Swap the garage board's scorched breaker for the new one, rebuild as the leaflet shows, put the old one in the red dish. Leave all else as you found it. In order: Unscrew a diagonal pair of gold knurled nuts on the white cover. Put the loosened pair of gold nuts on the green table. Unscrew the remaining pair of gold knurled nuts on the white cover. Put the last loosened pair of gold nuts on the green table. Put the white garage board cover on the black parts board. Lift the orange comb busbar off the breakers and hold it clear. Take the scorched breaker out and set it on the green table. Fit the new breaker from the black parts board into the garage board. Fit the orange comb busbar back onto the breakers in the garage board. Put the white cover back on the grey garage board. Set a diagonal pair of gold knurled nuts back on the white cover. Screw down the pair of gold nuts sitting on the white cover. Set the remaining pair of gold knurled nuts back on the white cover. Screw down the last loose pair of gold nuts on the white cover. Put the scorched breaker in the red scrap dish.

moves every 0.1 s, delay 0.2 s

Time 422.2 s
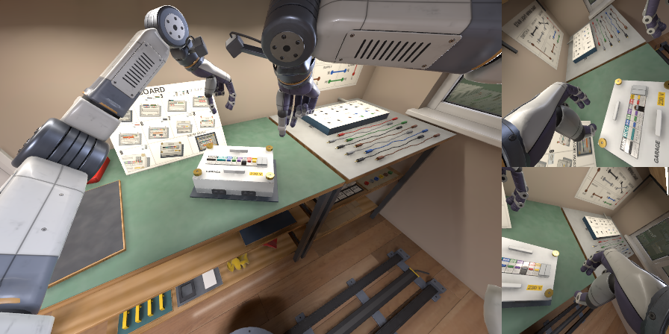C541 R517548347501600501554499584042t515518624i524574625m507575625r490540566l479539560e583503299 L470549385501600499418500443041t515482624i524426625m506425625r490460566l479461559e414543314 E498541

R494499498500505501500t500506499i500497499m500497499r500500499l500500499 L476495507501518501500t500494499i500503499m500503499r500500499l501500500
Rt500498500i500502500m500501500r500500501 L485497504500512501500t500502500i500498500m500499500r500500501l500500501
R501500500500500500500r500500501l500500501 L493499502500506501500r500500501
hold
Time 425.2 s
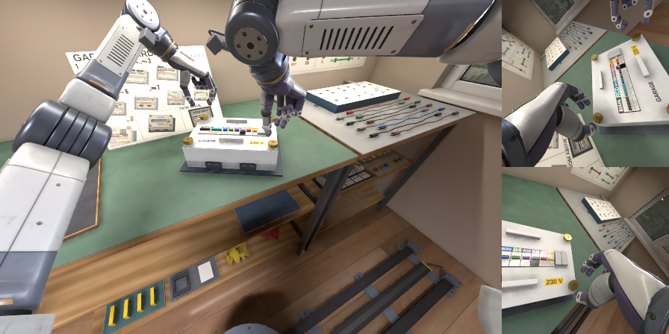C541 R513547346500600501562499579038t515520624i524573625m506573625r490540566l478539560e576499299 L458547388500600500405500469038t515480624i524427625m506427625r490460566l478461560e419536314 E498541

hold
hold
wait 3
R500510499t500505500i500498500m500498500 L500506500500505500500t500496500i500502500m500502500
R500519499t502521495i499490498m500491497r500500498l501500498 L500511500500510500500t501480496i499509499m500509498r500500498l501500498
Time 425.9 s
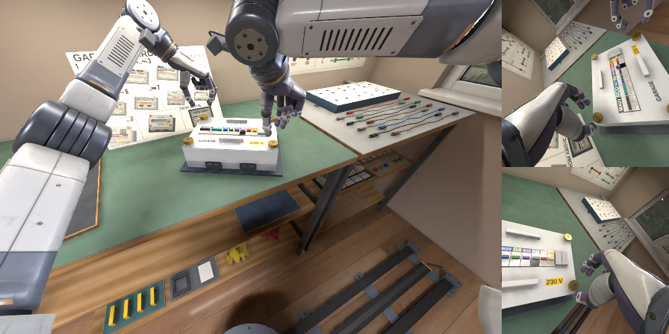C541 R513548346500600501562499579038t515520624i524573625m506573625r490540566l478539560e576499299 L458547388500600500405500469038t515480624i524427625m506427625r490460566l478461560e419536314 E498541

R500523500t500509498i500496499m500496499r500500499l501500500 L501517500500515500500t500491499i500504499m500504499r500500499l501500499
R500522501499501501500t502523493i499488497m500488496r500500498l500500498 L501519500500518500500t502477493i499512497m500512496r500500498l500500498
R500518500t499489503i501504501m500504502r500500501l500500501 L501518499500514499500t499510502i501496501m500497502r500500501l500500501
R500514500500500500500 L500515499500509500500
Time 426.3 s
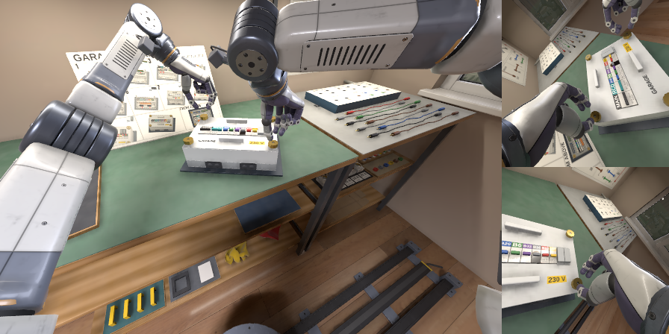C541 R513555346500600500562499578018t516534621i523567624m506567623r490540565l479539559e577502301 L458552388500600500401500485019t516467622i523433624m506433624r490460565l479461559e424537316 E498541

R501513500t498482505i501507502 L499514500
R500513500t498479505 L500513502
Rt497476505 L500508502499500500500
Rt497473505 L500504502
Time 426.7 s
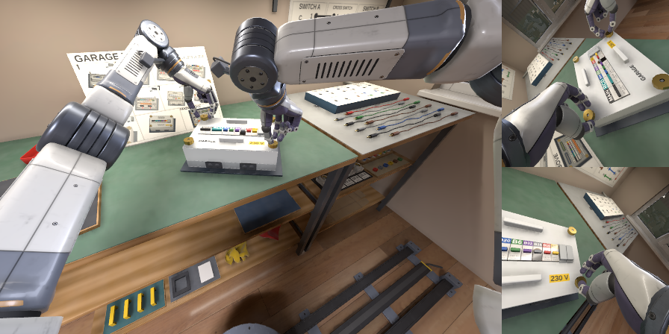C541 R513557347499600502563499578017t517538620i524570625m506570625r490540566l479539559e577503303 L458558388500600501400500496031t515476624i524430625m506430626r490460566l479461560e425539317 E498541

Rt496470505 Lm501499500
Rt496468505
Rt496465505 Lm501498500
R498510499t495464504 Lm500498500
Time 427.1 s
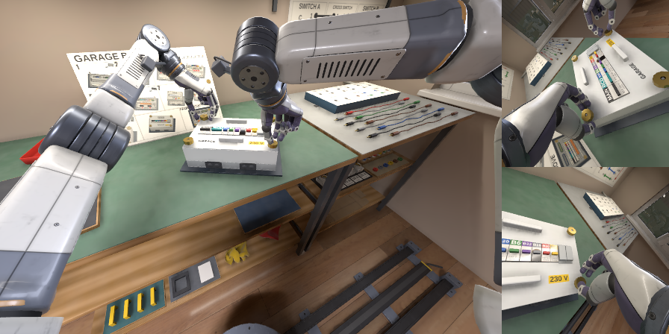C541 R513556347499600502563499578019t517536620i524570625m506571625r490540566l479539559e577503303 L458559388500600500400500496032t514477624i524430625m506431625r490460566l479461560e425539317 E498541

R498505498t496463504
R498498500t499483501
R499486500t502513500 Li499499500
R500488500t502520499
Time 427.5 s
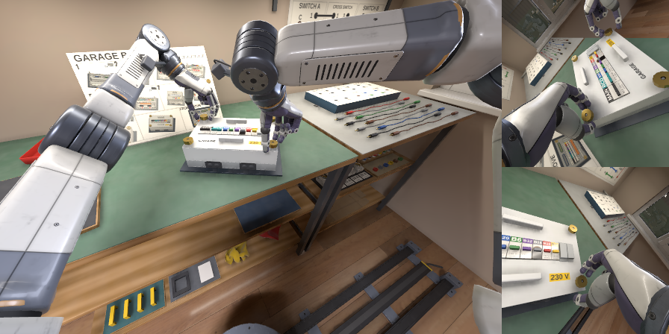C541 R513558346500600500562500578053t513502625i524570625m506571625r490540566l479539559e577503302 L458559388501600500400501496033t514477624i524430625m507429625r490460566l479461560e426539316 E498541

Rt502517499
hold
R500500501
hold
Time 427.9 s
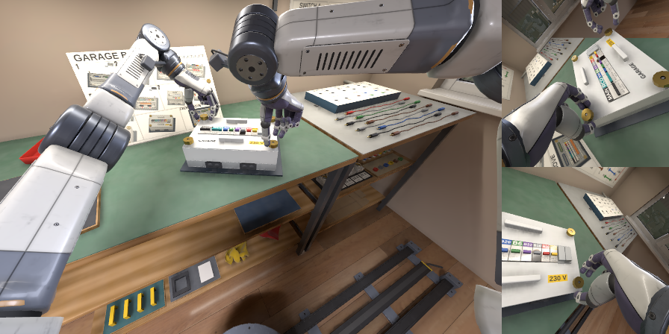C541 R513554346500600500562500578034t515521625i524570625m506571625r490540566l479539559e577502302 L458559388500600500400500496033t514477624i523430625m506429625r490460566l479461560e426539317 E498541

hold
Lm500500501
Li500499501
Lm500501501
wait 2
Li501499500
hold
R499501501 Lm499500500
Li500499500
hold
R500501501 Li500499500
hold
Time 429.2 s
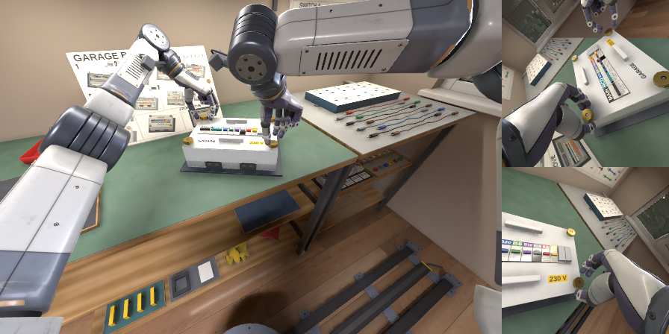C541 R513554346500600500562500578032t515523625i524570625m506571625r490540566l479539559e576502302 L458559388500600500400500496032t514477624i524430625m506430625r490460566l479461560e426539316 E498541

hold
R500505501e499499499 Lm501499500
R500510501
R500512500
R500511500
R500507501
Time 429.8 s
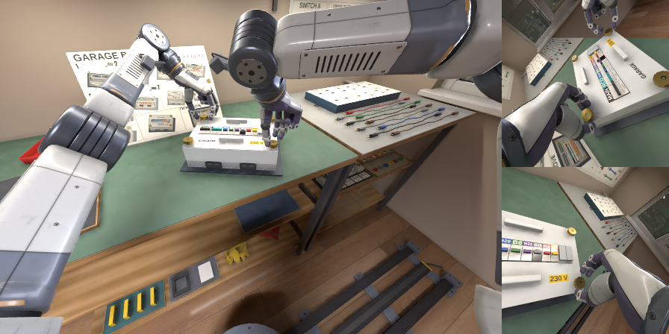C541 R513556346500600500562500578032t515523625i524570625m506571625r490540566l479539559e576502302 L458559388501600500400501496033t514477624i524429625m506430625r490460566l479461560e426539316 E498541

hold
hold
Li499500500
hold
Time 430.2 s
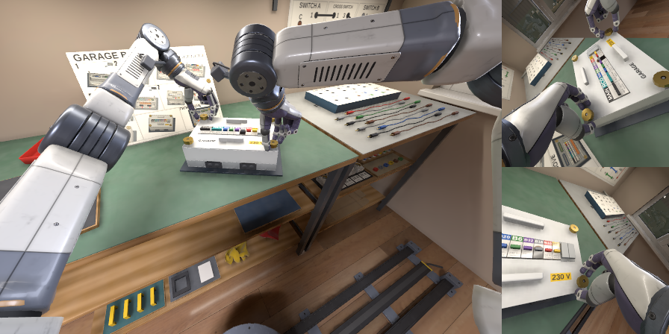C541 R513559346500600500562500578032t515523625i524570625m506571625r490540566l479539559e576503302 L458559388500600500400500496033t514477624i524429625m507430625r490460566l479461560e426539316 E498541

Rt500505500i500495500m500495500 L499501501t501495500i500505500m500505500
L499499501
R500499500500499500500t500505500i500495500m500495500 L500498501500499500500i500505500m500505500
R500499500500498500500t500505500i500495500m500495500 L500498500500497500500t500496500i500505500m500505500
R500499500500493500500t500505500i500495500m500495500 L500499500500492500500i500505500m500505500
R500500500500486500500t499500500i500495500m500495500 L500500500500486500500t500501500i500505500m500505500
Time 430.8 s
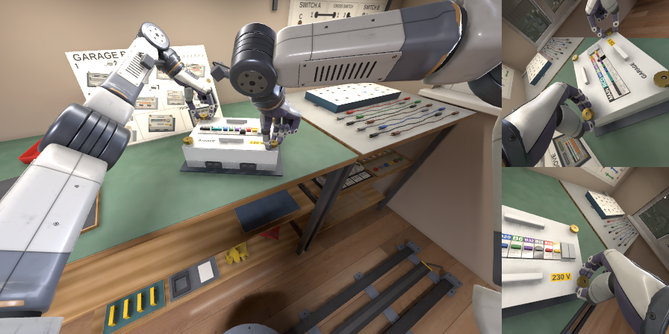C541 R513558346500600500561500579022t516528625i524564625m506565625r490540566l479539559e577503302 L458558388500600500400500495023t515473624i524435625m507435625r490460566l479461560e425539316 E498541

R500501500500475500500t500504499i499499500m500498499 L500500500500476500500t500499500i500501500m500501500
R500501500500464500500t500511497i499497499m500497498r500500499l500500499e533512494 L499500500500464500500t501492498i499502499m500503498r500500499l500500499e459521489
R500500499499456500500t501518495i499494498m500494497r500500497l501500497 L499500500500456500500t502485496i499505498m499505497r500500497l500500497
R500500500499450500500t500519494i499493497m500493497 L500500500500450500500t502483495i498508497m499508496l501500497
